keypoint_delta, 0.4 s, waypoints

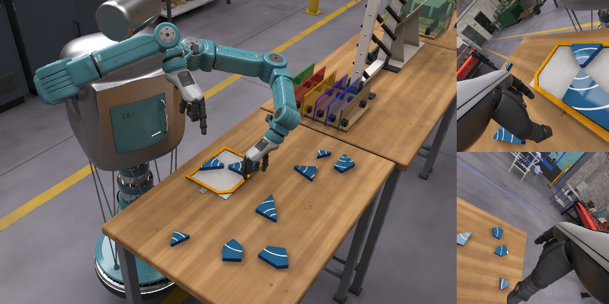R -77 656 984, 0 100 0, 54 0 -84, 72, tips 15 -12 123, 15 106 124, 6 44 75. L 116 971 1143, 1 100 1, 82 -1 57, 41, tips 15 -8 124, 15 -85 126, 6 -43 74. Base. Camera 1028, 2 61 79, 100 -3 0

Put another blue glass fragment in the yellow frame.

R500500500502500497497499504t500500500i500500500m500500499 L513500462462501518536500478t500500500i500500500m500500500
